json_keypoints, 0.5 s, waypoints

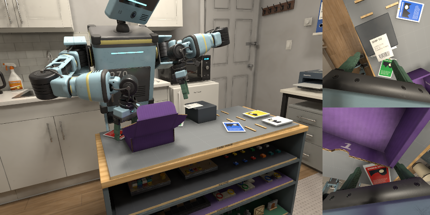R 426 -106 31, -17 -13 -98, 60 -80 1, 90. L 359 226 140, 12 18 -98, 83 -55 0, 90. Base. Camera 1167 -229 343, -89 35 -28, 38 92 -5
{"right": {"points": [446.1, -89.5, 147.9, 392.9, -61.2, 30.3, 458.6, -149.9, 31.0]}, "left": {"points": [345.2, 204.8, 257.5, 405.2, 195.9, 140.3, 313.7, 256.3, 140.1]}, "base": [0.0, 0.0, 0.000]}

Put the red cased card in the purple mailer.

{"right": {"points": [445.8, -89.6, 139.9, 399.2, -69.6, 22.3, 452.3, -141.4, 23.0]}, "left": {"points": [346.0, 204.5, 257.7, 406.0, 195.5, 140.6, 314.5, 255.9, 140.4]}}
